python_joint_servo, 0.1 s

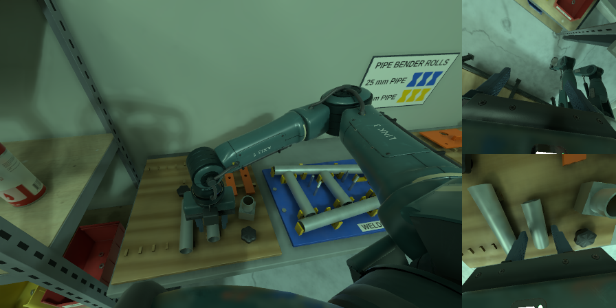R joints 90 33 -105 120 -97 77 103, 347 -88 43, -1 0 -100, -25 -97 0, 48. L joints 107 117 -87 139 -81 108 -152, 201 421 175, 0 0 -100, 8 -100 0, 110. Torso joints 370. Base. Head -24 40. Camera 107 -34 487, 70 -31 -64, -41 -91 0
right.servo_j([1.567, 0.569, -1.825, 2.101, -1.698, 1.352, 1.803])
right.gripper.move(0.048)
left.servo_j([1.866, 2.047, -1.519, 2.430, -1.422, 1.879, -2.658])
left.gripper.move(0.110)
torso.move(0.370)
base.move(0.000, 0.000, 0.000)
head.move(-0.417, 0.698)

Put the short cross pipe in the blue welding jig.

right.servo_j([1.553, 0.565, -1.835, 2.095, -1.717, 1.342, 1.805])
